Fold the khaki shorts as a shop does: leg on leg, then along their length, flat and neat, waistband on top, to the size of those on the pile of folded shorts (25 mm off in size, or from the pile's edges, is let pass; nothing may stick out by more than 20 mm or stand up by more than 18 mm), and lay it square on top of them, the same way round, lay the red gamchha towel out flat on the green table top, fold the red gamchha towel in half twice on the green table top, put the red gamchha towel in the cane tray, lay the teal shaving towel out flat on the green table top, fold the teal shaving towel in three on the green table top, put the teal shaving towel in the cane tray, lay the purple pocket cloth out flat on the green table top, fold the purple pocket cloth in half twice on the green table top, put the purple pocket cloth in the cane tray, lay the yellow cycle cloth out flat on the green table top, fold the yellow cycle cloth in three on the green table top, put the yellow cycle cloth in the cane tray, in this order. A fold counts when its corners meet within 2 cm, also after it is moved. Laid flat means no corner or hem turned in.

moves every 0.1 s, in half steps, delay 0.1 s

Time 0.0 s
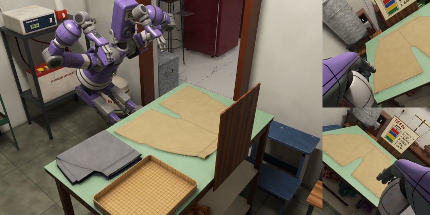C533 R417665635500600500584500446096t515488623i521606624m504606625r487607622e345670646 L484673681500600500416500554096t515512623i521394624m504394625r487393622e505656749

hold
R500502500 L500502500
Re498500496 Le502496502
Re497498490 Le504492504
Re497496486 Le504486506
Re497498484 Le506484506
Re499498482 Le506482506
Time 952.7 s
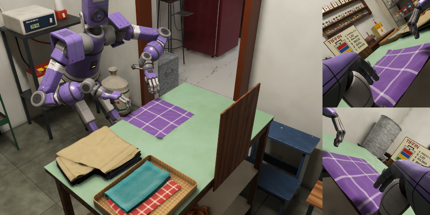C533 R441728607548588493586452482054t515513624i521581625m504581625r487582621e326720619 L478728649513587453472548583054t515488624i521419625m504419626r488418622e495684761

R488506507494496470500 L495504510471504490500
R490506507494494470500 L495506510471504490500
R490506505494494470500 L495506510471504490500e479520523
R490506505494496468500 L494506508469504490500e481520517
R492508504494496468500 L494508506469506490500
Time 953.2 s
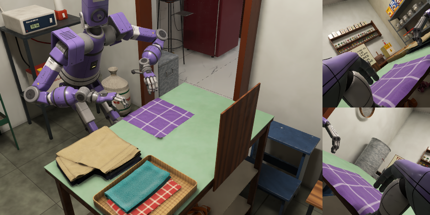C533 R439729608570571491570430489054t515513624i521581625m504581625r487582621e315716626 L477729651518571432480570569054t515488624i521419625m504418625r488418622e490689768

R494508502494496470500 L496508506471506490500
R496512500496496474500 L498512504475504489500
R500526498497498484500 L500524500484502493500
R506540496 L504540496
R513542491 L511544489
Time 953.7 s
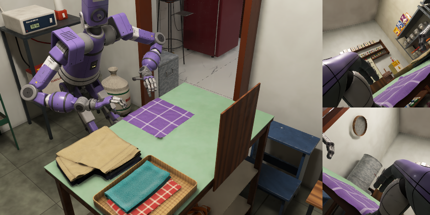C533 R439734608581557490557418494054t515513624i521581625m504581625r487582621e314714624 L477734651519557420487582556054t515488624i521419625m504418625r488418622e486696768

R519536485 L519536483
R527522476 L527522476
R532510470 L532510472
R530502472 L530502472
R523500481 L523498481
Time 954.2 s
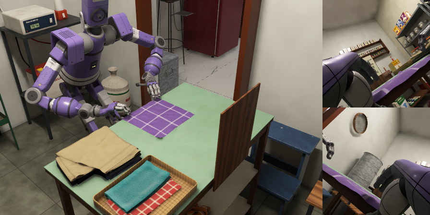C533 R445739602581557490557418493054t515513624i521581625m504581625r487582621e321716618 L483739645519557420487582556054t515488624i521419625m504418625r488418622e487700763

R512498491 L512498491
L504498498
hold
hold
R500500500496500494500 L502500500496500496500t499498500
R498500502491500488500 L500500500491500490500
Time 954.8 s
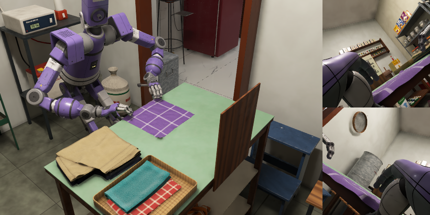C533 R447739601581557490557418494055t515512624i521581625m504581625r487582621e323717617 L485739644519557420487582556056t516489624i521419625m504418625r488418622e487700762

R496498502487500485500 L498498502487500485500t498497500
R496496504483500481500 L496496502483500479500e499510490
R494492504483500481500 L494492504481500479500t497496500
R494488504485500483500t499503500 L494486504483500483500
R496484504491498488500 L496482502489500489500t496494500
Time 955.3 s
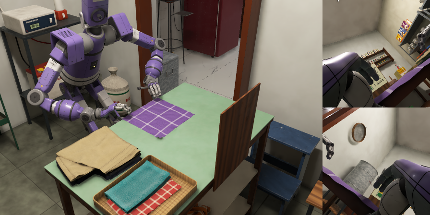C533 R446737602589544484545411504058t516508625i521581625m504581625r487582621e323718620 L484737645527544414499589545058t517491625i521419625m504418625r488418622e487702761

R496480504496498494500t498507499 L496480502
R496476502498500498500t497510499 L496476502498500496500t495488500
R494476502t497514499 L498476504t495484500
R498486500t496510499 L502482502t494482499
R502492498t497507500 L504490498t495487498
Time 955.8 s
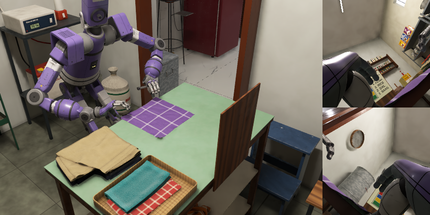C533 R445732603590539483541409507054t515513624i521581625m504581625r487582621e321717620 L483732646528540413502591542057t516490625i521419625m504418625r488418622e487701762

Lt495488498
Lt494488498
hold
hold
R502492496t499503500i500495500m500495500r500495500 L506494498t497496500i500505501m500505500r500505500
R502490494t499501500 L508490498t498498500
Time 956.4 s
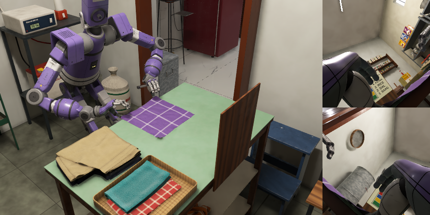C533 R445732603590540483542409507055t516511625i521581625m504581625r487581622e321717620 L483732646528540413502591542055t517490624i521420625m504419626r488419622e487701762

R504490494500500500500i500495500m500495500r500495500 L510490495500500500500t498498500i500505500m500505500r500505500
R504496492502500502500t497501500i500495500m500495500r500495500 L510496495502500502500t497499500i500506500m500505500r500505500
R506500492502500504500t497501500i500495500m500495500r500495500 L510502495504500502500t496498500i500506500m500505500r500505500
R506502492502500506500i500495500m500495500r500495500 L512504495504500502500t495498500i500505500m500505500r500505500
R506504492502500506500t496501500i500495500m500495500r500495500 L512504495504500504500i500506500m500505500r500505500
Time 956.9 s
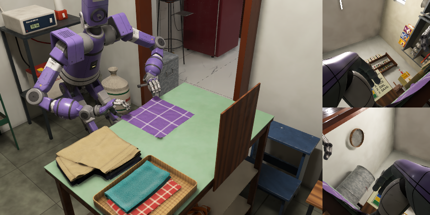C533 R445731602589542484543410505051t519507625i521572625m504572625r487573622e322717618 L484731646527542414500590544051t521494624i521429626m504428625r488427622e487699763

R505506490504500504500i500495500m500495500r500495500 L512506493i500506500m500505500r500505500
R505506490502500504500i500495500m500495500r500495500 L512506493502500502500i500506500m500505500r500505500
R508508492502500504500i500495500m500495500r500495500 L512508493502500502500i500506500m500505500r500505500
R508508492502500504500i500495500m500495500r500495500 L512508493504500502500i500506500m500505500r500505500
R506510492502500504500i500495500m500495500r500495500 L510510493504500502500t493499500i500506500m500505500r500505500
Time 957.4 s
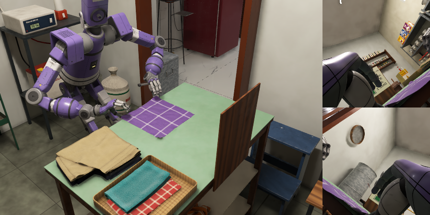C533 R446731601588546485547412502042t521507625i521565625m504565625r487565622e322716617 L485731645525546415496588547041t522493624i521438626m504435626r488435622e488699763

R506510492502500504500i500495500m500495500r500495500 L510510495502500502500i500506500m500506500r500505500
R506510492502500504500i500495500m500495500r500495500 L510510495502500502500i500506500m500506500r500505500
R504510492502500504500i500495500m500495500r500495500 L510510495504500502500i500506500m500506500r500505500
R504510492502500504500i500495500m500495500r500495500 L510510495504500502500i500507499m500506499r500505500
R504510494502500504500i500495500m500495500r500495500 L510512497502500502500i500507499m500506500r500505500
